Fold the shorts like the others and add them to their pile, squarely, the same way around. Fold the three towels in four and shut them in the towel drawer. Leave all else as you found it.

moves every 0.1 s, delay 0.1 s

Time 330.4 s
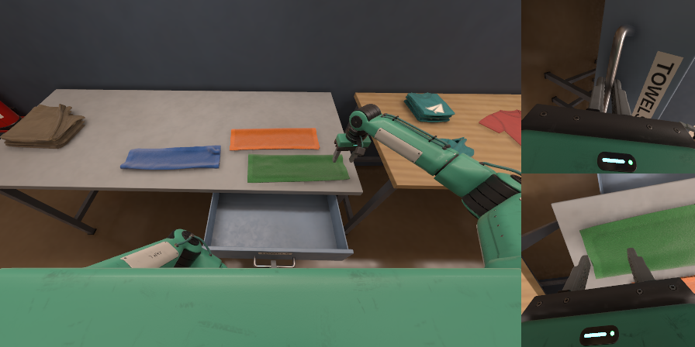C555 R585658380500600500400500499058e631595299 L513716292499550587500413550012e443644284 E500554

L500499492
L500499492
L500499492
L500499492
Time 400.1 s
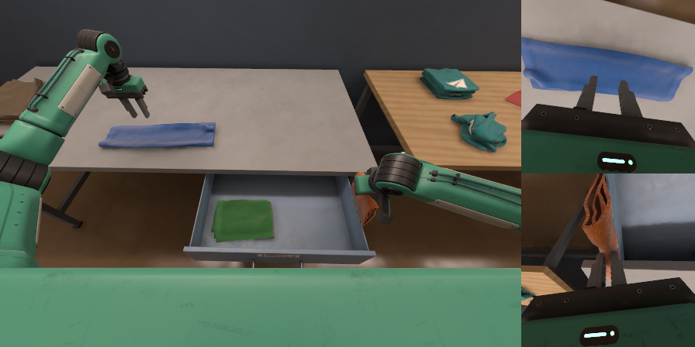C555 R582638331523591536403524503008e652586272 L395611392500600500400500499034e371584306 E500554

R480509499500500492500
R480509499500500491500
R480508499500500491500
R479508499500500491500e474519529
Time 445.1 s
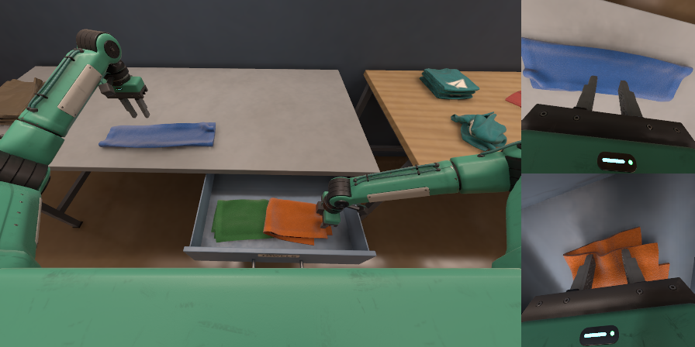C555 R561683325500600500487500401042e634574306 L395611392500600500400500499034e372584305 E500554

R501502499500501500490
R501502499500500500493
hold
R501501499
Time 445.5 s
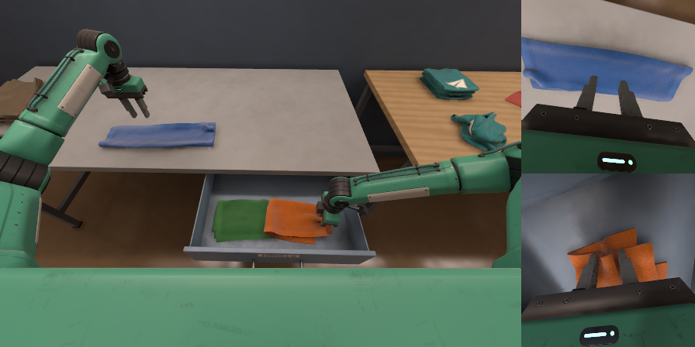C555 R561683325500600500487500401026e634574306 L395611392500600500400500499034e372584305 E500554

hold
R501502499
hold
R501502499500500499503
hold
R500502499500501500497
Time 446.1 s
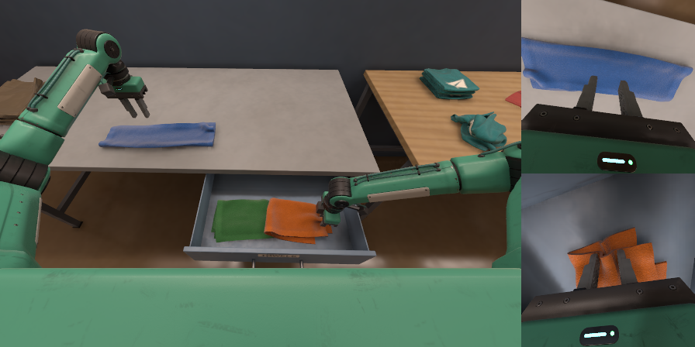C555 R561683325500600500487500401029e634574306 L395611392500600500400500499034e372584305 E500554

hold
hold
hold
R501502499500500500490
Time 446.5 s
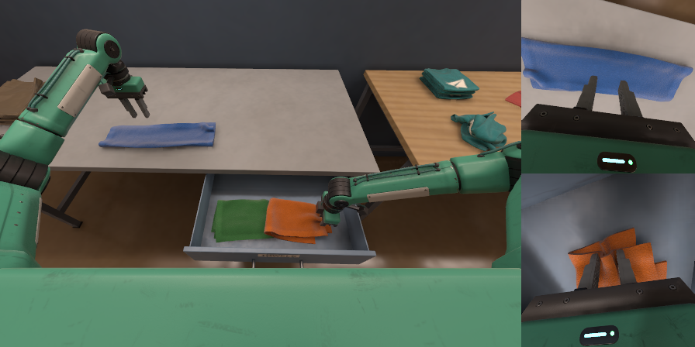C555 R561683325500600500486500401026e634574306 L395611392500600500400500499034e372584305 E500554

R501502499500500500490
R501501499500500499496
hold
R501502499
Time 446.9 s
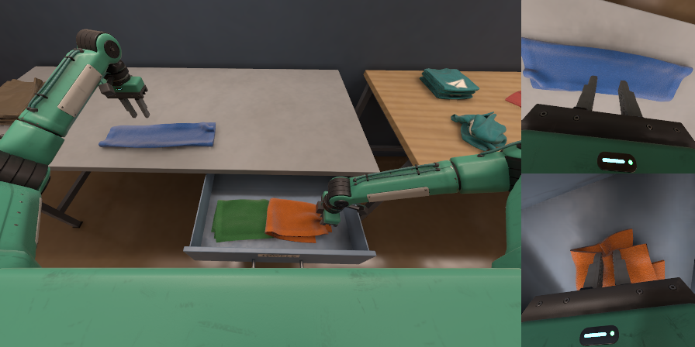C555 R561683325501600500487500401016e634574306 L395611392500600500400500499034e372584305 E500554

hold
hold
R501502499500500500492
R501502499500500500492
R501502499500500500494
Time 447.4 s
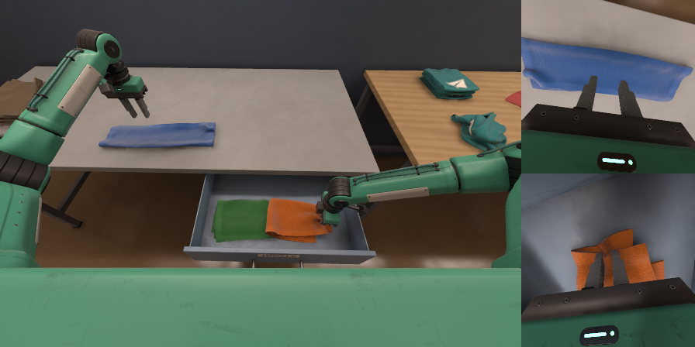C555 R561683325500600500487500401012e634574306 L395611392500600500400500499034e372584305 E500554

R500502499500501500494
R501502499500501500494
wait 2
R498492499500500497500
R495484499501500493500
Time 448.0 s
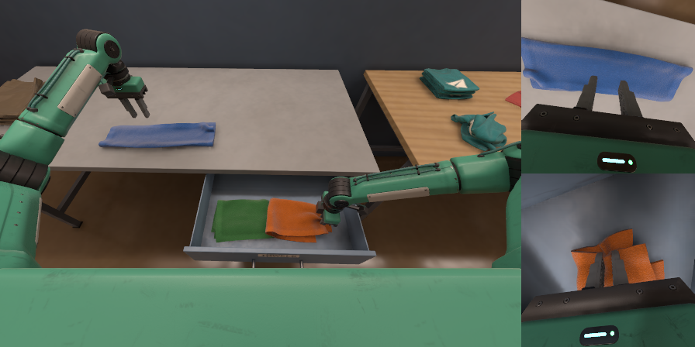C555 R561682325502600500487500401012e633574306 L395611392500600500400500499034e371584305 E500554

R493481500501500492500
R492480500500500493500
R492480500500500493500
R492480500500500493500
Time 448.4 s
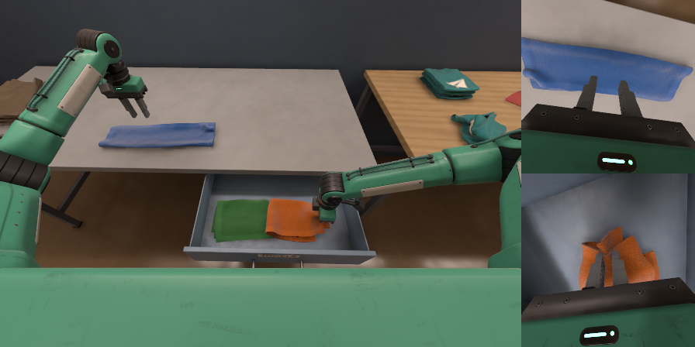C555 R558675325511599500487502401012e630571310 L395611391500600500400500499034e372584305 E500554

R491480500500500494500
R490481500500501494500
R489482500500500495500e482489515
R488482500500500495500e480491515
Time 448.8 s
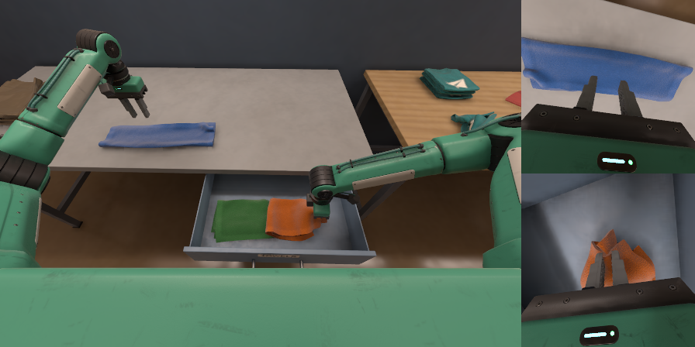C555 R554667325520598500487503401012e624568315 L395611391500600500400500499034e371584305 E500554

R488482500500500495500
R488483499500500494500
R487482501501500494500
R487483501501500495500
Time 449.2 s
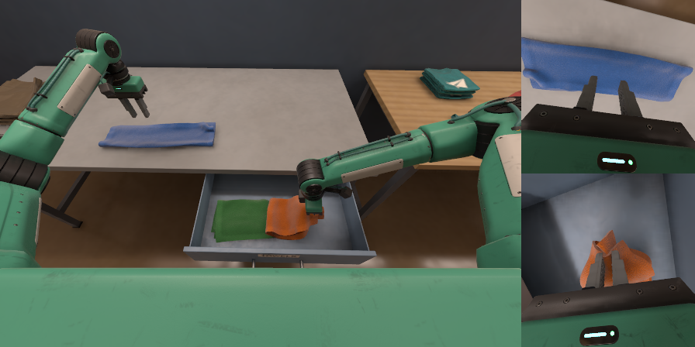C555 R547659325529596501488505401012e614564323 L395611391500600500400500499034e371584305 E500554

R487484500500500495500
R486485500500500495500
R485485500500500495500
R486485500500500496500
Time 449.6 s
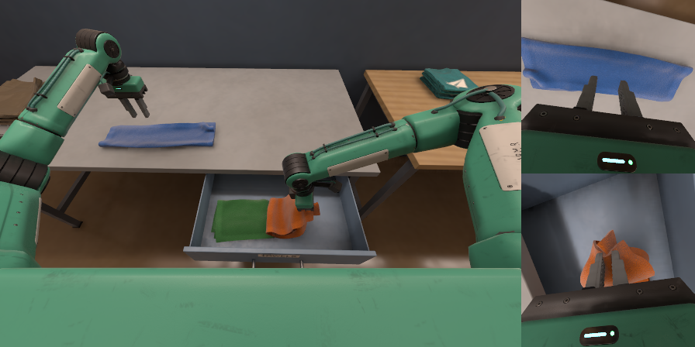C555 R542653326535594501488505401012e608562326 L395611391500600500400500499034e372584305 E500554

R485485500500500496500
R485486500500500495500
R484486500500500495500e474491510
R484486500501500496500
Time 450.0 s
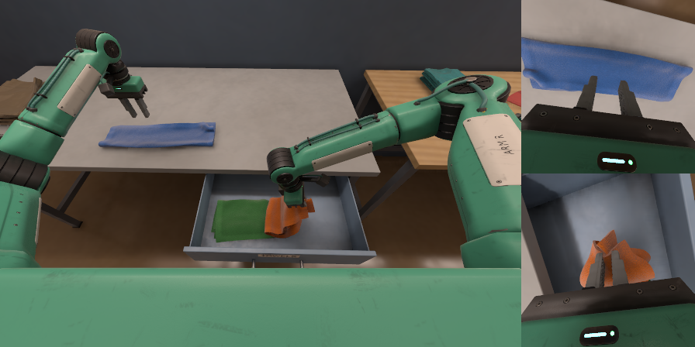C555 R535647326542591500488506401012e598559330 L395611391500600500400500499034e372584305 E500554

R484487500501500496500
R485488500500500496500
R491492500500500497500
R497497500
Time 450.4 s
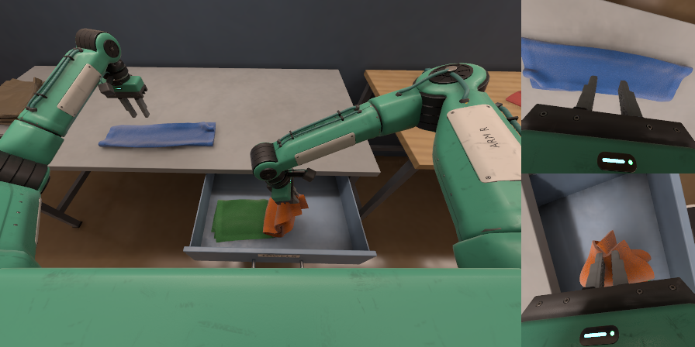C555 R529642326547588501489507401012e588556333 L395611391500600500400500499034e372584305 E500554

hold
hold
hold
hold
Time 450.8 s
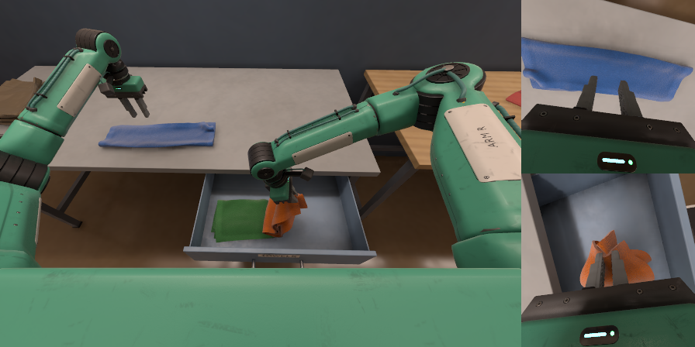C555 R528641326547588501489507401012e587556334 L395611391500600500400500499034e372584305 E500554

hold
hold
hold
hold
hold
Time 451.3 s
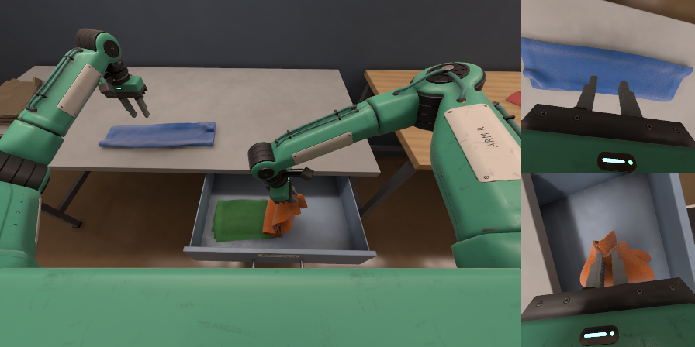C555 R528642326547588501489507401012e587556334 L395611391500600500400500499034e372584305 E500554

hold
hold
hold
hold
